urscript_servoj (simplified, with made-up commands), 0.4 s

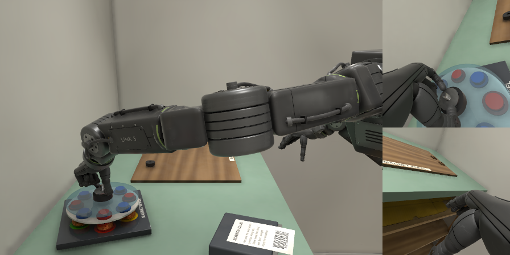R joints -10 12 -7 135 12 -71 23, 431 -146 13, 20 29 -93, 98 -5 20, 81, tips 13 -10 103, 18 89 104, 3 90 105, -11 90 102, -24 88 86. L joints 59 89 -73 79 107 -39 -10, 478 575 75, 3 -13 -99, -99 -11 -2, 18, tips 14 -18 91, 15 -59 92, 6 -38 53, -9 -36 47, -18 -35 43. Torso joints 715. Base. Camera -196 848 430, 74 -61 -27, -64 -77 -1
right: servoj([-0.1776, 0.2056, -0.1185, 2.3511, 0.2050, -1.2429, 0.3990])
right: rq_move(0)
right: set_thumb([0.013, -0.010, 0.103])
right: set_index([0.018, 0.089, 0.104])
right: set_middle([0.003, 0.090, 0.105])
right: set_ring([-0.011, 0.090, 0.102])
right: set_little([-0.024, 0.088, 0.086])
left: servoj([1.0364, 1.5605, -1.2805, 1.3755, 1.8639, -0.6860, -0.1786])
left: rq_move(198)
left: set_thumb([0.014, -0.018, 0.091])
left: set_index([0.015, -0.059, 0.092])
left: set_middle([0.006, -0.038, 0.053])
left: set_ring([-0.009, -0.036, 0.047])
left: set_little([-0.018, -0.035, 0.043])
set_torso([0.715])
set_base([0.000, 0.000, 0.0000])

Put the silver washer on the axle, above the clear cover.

left: servoj([1.0362, 1.5604, -1.2806, 1.3749, 1.8647, -0.6859, -0.1795])
left: rq_move(191)
left: set_thumb([0.014, -0.016, 0.091])
left: set_index([0.015, -0.061, 0.092])
left: set_ring([-0.009, -0.036, 0.046])
left: set_little([-0.018, -0.034, 0.043])
